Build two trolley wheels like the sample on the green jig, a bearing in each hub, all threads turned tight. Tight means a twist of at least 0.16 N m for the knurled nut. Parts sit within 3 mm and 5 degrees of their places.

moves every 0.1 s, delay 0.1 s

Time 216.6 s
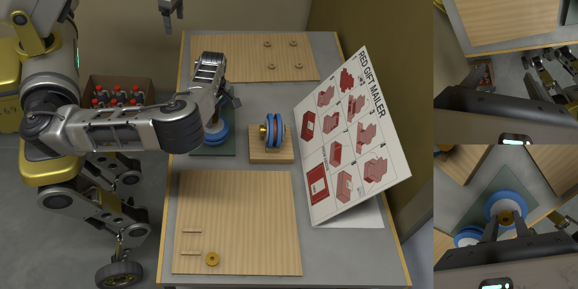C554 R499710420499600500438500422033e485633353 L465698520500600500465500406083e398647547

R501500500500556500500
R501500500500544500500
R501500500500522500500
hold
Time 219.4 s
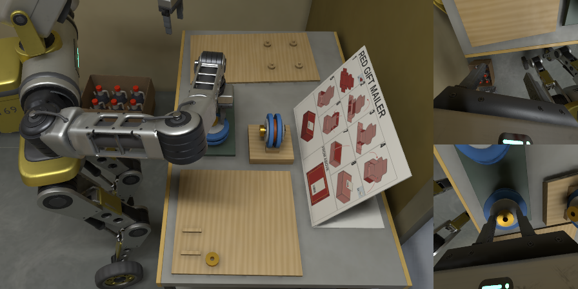C554 R499710420500600500600500508045e486640351 L465698520500600500465500406083e398647547

R500500500500446500500
R500500500500445500500
R500500500500445500500
R500500500500446500500
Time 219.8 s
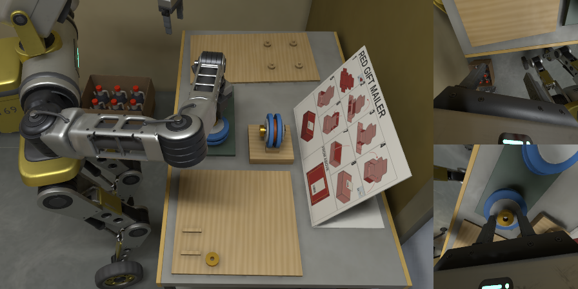C554 R499710420500600500563500577045e486641350 L465698520500600500465500406083e398647547

R500500500500446500500e500501499
R500500500500445500500
R500500500500445500500
R500501500500449500500
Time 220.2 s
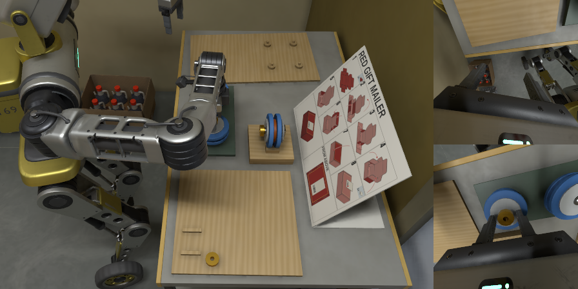C554 R499710420500600500488500599045e486643350 L465698520500600500465500406083e398647547

R500500500500468500500
R500500500
hold
R500500500500500500484
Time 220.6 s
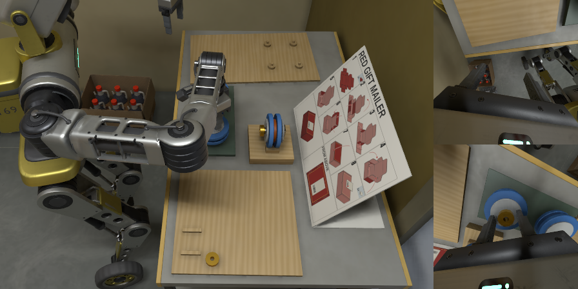C554 R499710420500600500443500582045e486644350 L465698520500600500465500406083e398647547

hold
hold
hold
R500500500500504500494
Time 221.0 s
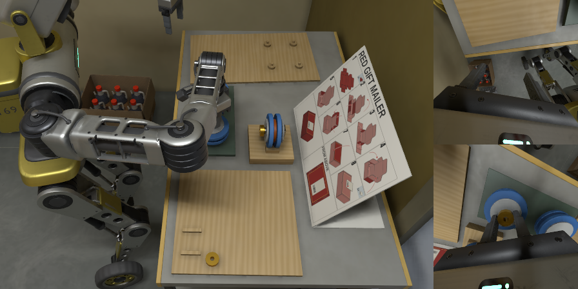C554 R499710420500600500443500582033e486644350 L465698520500600500465500406083e398647547

R500500500500522500500e500497502
R500500500500542500500
R500500500500553500500
R500500500500555500500e499494500
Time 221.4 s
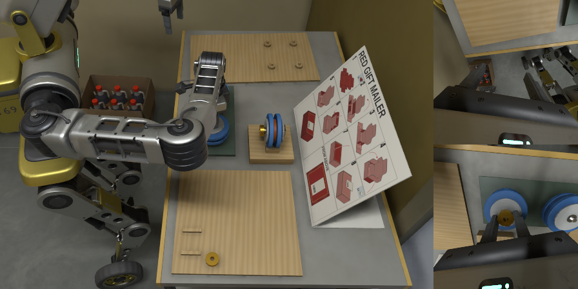C554 R499710420500600500481500598033e486643350 L465698520500600500465500406083e398647547

R500500500500554500500
R500500500500554500500
R500500500500555500500
R500500500500555500500
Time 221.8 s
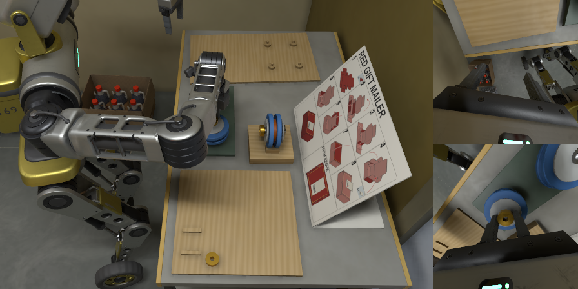C554 R499710420500600500557500582033e486641350 L465698520500600500465500406083e398647547

R500500500500555500500e499493500
R501500500500554500500
R501500500500554500500
R501500500500555499500
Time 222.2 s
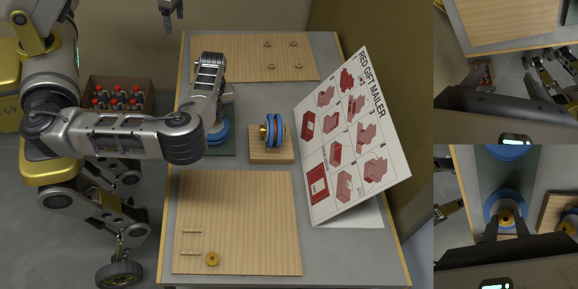C554 R499710420499600500599501515033e486639351 L465698520500600500465500406083e398647547

R500500500500555499500
R501500500500555499500
R501500500500555500500e499493502
R501500500500554500500
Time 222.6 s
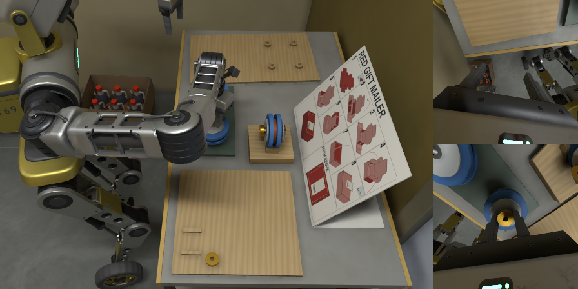C554 R499710420500600500579500439033e486638351 L465698520500600500465500406083e398647547

R501500500500554499500
R501500500500555499500
R501500500500555500500e499494503
R501500500500555500500
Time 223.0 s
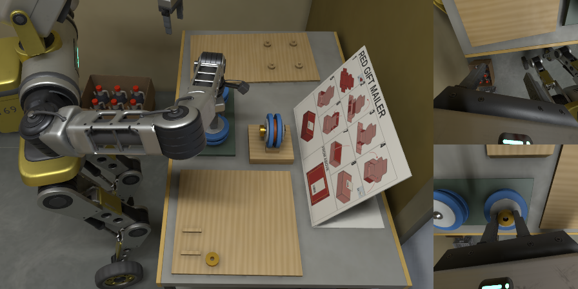C554 R499710420500600500511500401033e485636352 L465698520500600500465500406083e398647547

R501500500500554500500
R501500500500554500500e498491503
R501500500499555500500
R501500500499555499500
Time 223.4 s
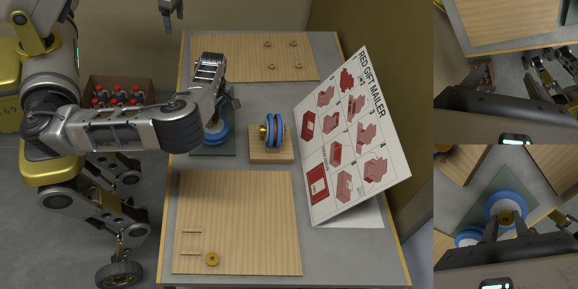C554 R499710420499600501436500423033e485633353 L465698520500600500465500406083e398647547

R501500500500554499500
R501500500500551499500
R501500500500533500500
hold
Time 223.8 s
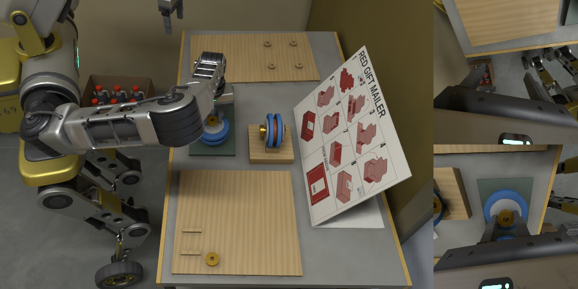C554 R499710420500600500401500487033e484630354 L465698520500600500465500406083e398647547

hold
hold
R500500500500500499512
hold
hold
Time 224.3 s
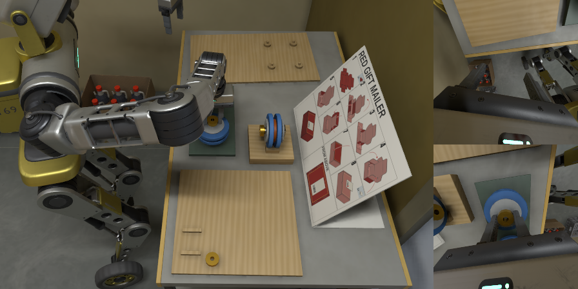C554 R499710420500600500400500491033e484630354 L465698520500600500465500406083e398647547

hold
R500500500500488500500
R500500500500467500500
R500500499500451500500
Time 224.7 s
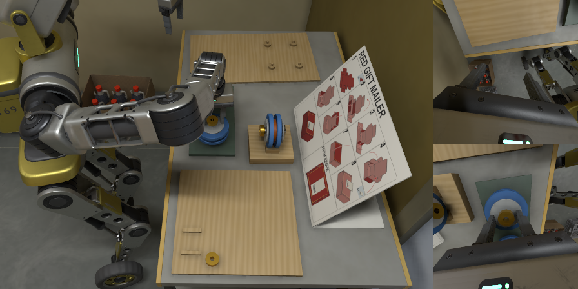C554 R499710420500600500401500485045e484630354 L465698520500600500465500406083e398647547

R500500500500446500500
R500500500500446500500e501505499
R500501500500446500500
R500500500500445500500
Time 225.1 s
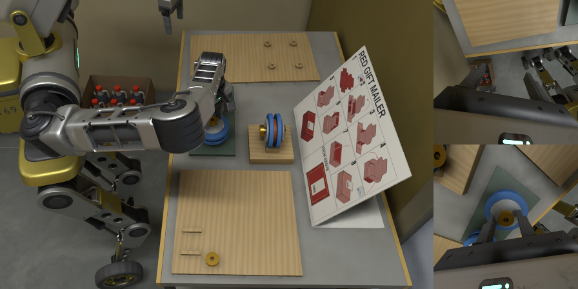C554 R499710420500600500438500421045e485633353 L465698520500600500465500406083e398647547

R500500500500445500500
R500500500500446500500
R500500500500446500500e501504499
R500500500500445500500
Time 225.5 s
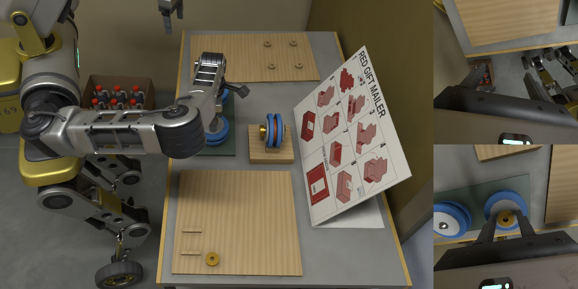C554 R499711420500600500514500401045e485636352 L465698520500600500465500406083e398647547

R500500500500445500500
R500500500500445500500
R500500500500446500500e500502498
R500501500500446500500
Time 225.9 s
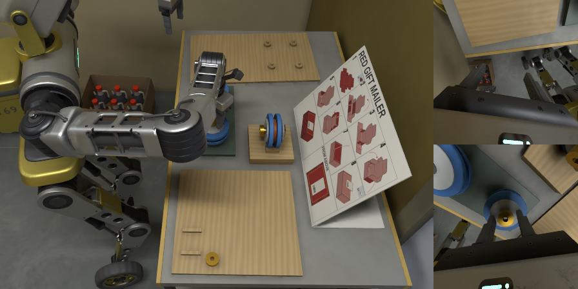C554 R499710420500600500581500442045e486638351 L465698520500600500465500406083e398647547

R500500500500445500500
R500500500500445500500
R500500500501446500500
R500500500500446500500e500502498
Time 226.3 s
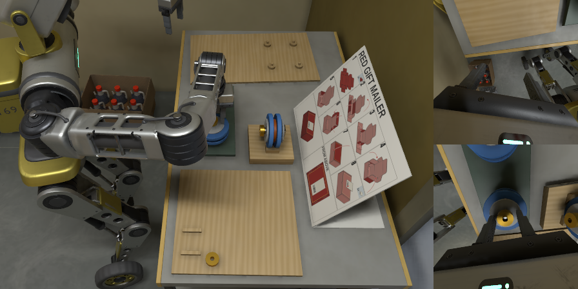C554 R499710420500600500598500518045e486640351 L465698520500600500465500406083e398647547

R500500500500445500500
R500500501500445500500
R500500500500446500500
R500500500500446500500e500501500
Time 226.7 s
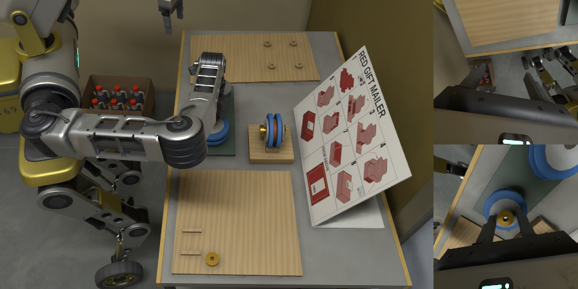C554 R499711420500600500555500584045e486642350 L465698520500600500465500406083e398647547

R500500500500445500500
R500500500500445500500
R500500499500446500500
R500500500500458500500
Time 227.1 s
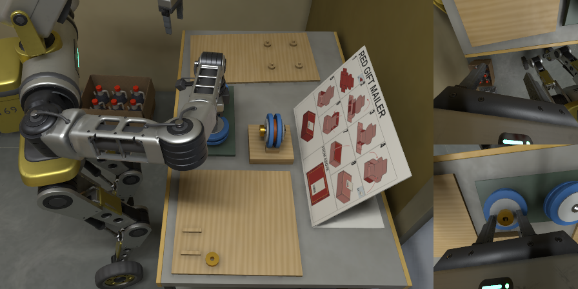C554 R499711420500600500478500597045e486643350 L465698520500600500465500406083e398647547

R500500500500479500500
hold
R500500500
R500500500500500500484
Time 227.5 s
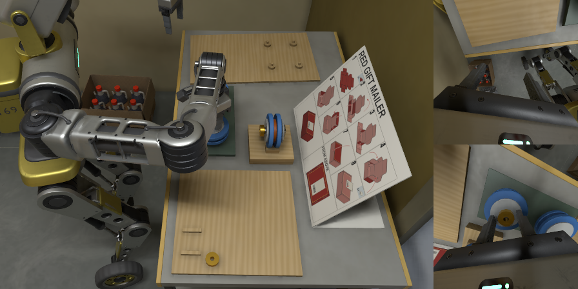C554 R499710420500600500443500582045e486644350 L465698520500600500465500406083e398647547

hold
hold
hold
R500500500500512500494
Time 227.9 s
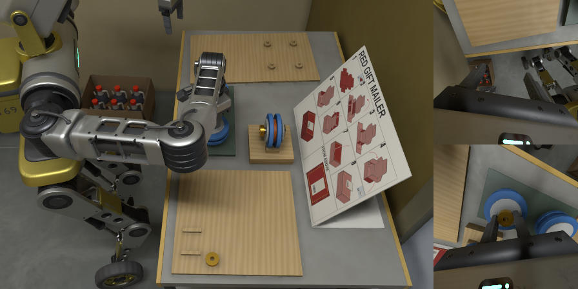C554 R499710420500600500442500582033e486644350 L465698520500600500465500406083e398647547

R500500500500534500500e500496502
R500500500500549500500
R500500500500554500500
R500500500500554500500
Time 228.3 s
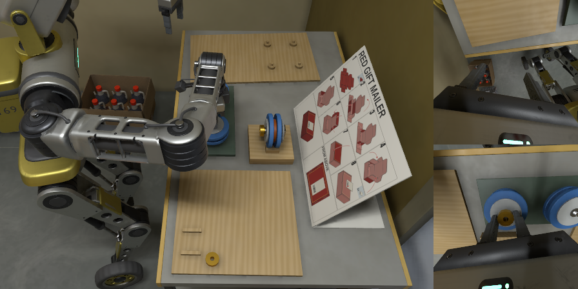C554 R499710420500600500491500600033e486643350 L465698520500600500465500406083e398647547

R500500500500554500500e499494500
R500500500500555500500
R500500500500555500500
R500500500500555500500
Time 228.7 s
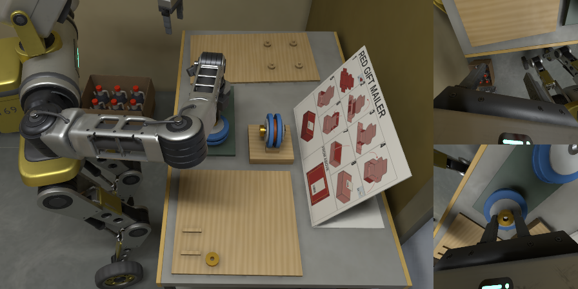C554 R499711420500600500565500576033e486641350 L465698520500600500465500406083e398647547

R501500500500555500500e499494500
R501500500500554500500
R501500500500554500500
R500500500500555499500
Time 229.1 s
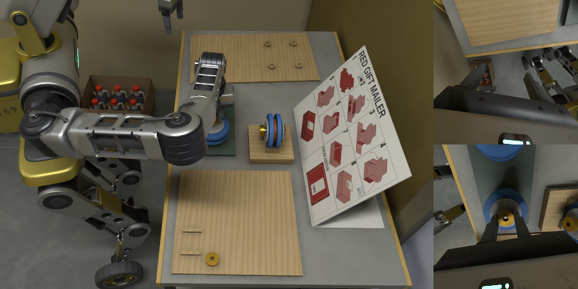C554 R499711420499600500600501506033e486640351 L465698520500600500465500406083e398647547

R501500500500555499500
R501500500500555500500e499493502
R501500500500555500500
R501500500500554499500
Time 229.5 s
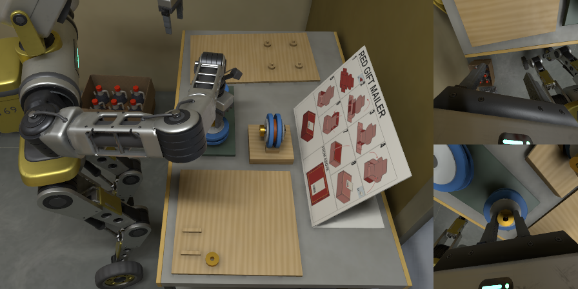C554 R499711420499600500573501431033e486638351 L465698520500600500465500406083e398647547

R501500500500554499500
R501500500500555500500
R501500500500555500500e499493503
R501500500500555499500
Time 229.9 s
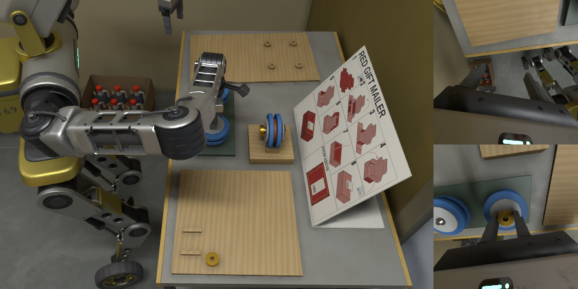C554 R499711420499600500501500400033e485636352 L465698520500600500465500406083e398647547

R501500500500555499500
R501500500500554500500
R501500500500554500500e498491504
R501500500500555500500
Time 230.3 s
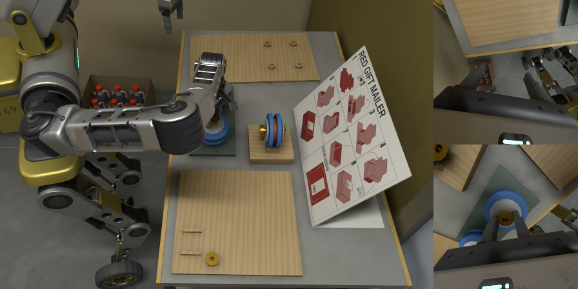C554 R499711420499600500429500430033e485634352 L465698520500600500465500406083e398647547

R501500500499555500500
R501500500500543500500
R501500500500521499500
hold
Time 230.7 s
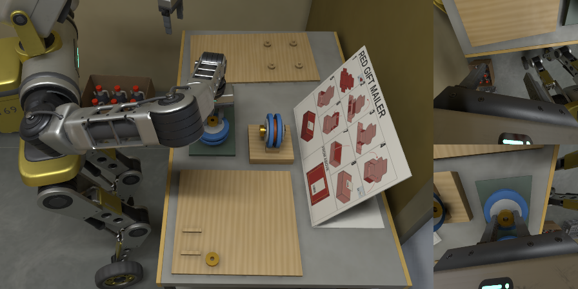C554 R499711420499600500400499490033e484630354 L465698520500600500465500406083e398647547

hold
R501500500500500500512
hold
hold
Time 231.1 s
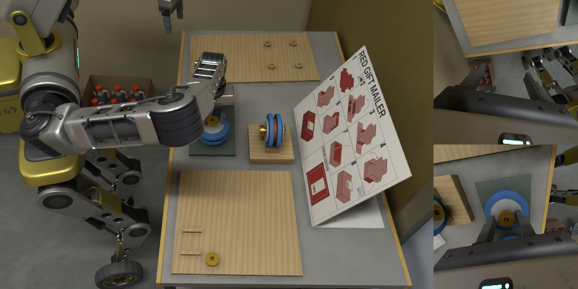C554 R499711420499600500400499492045e484630354 L465698520500600500465500406083e398647547

hold
R499500500500496499500
R499500500500477499500
R500500500500457500500
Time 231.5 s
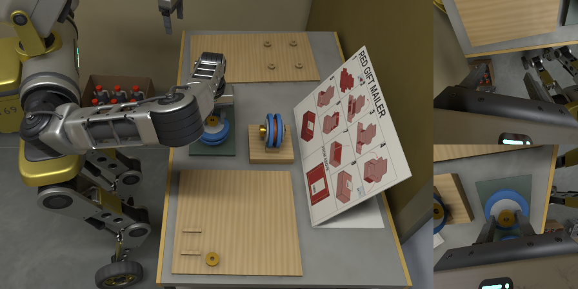C554 R499711420500600500401500486045e484630354 L465698520500600500465500406083e398647547

R500501499500448500500
R501500500500446500500
R500500500500445500500e501505499
R500500500500445500500
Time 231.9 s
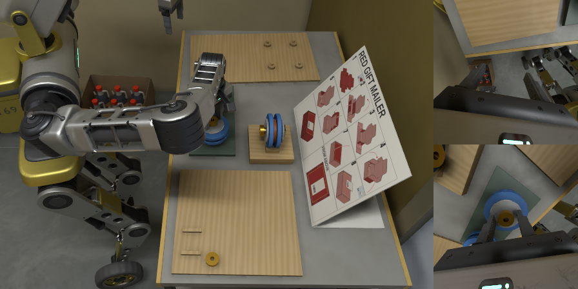C554 R499711420500600500438500421045e485633353 L465698520500600500465500406083e398647547

R500500500500446500500
R500500500500446500500
R500500500500445500500
R500500500500445500500e501504499
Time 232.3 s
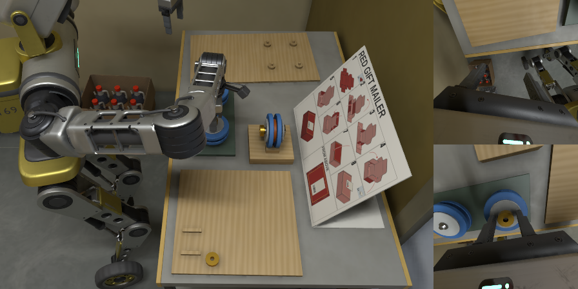C554 R499711420500600500514500401045e485636352 L465698520500600500465500406083e398647547

R500500500500446500500
R500500500500446499500
R500500500500445500500
R500500500500445500500e500502498
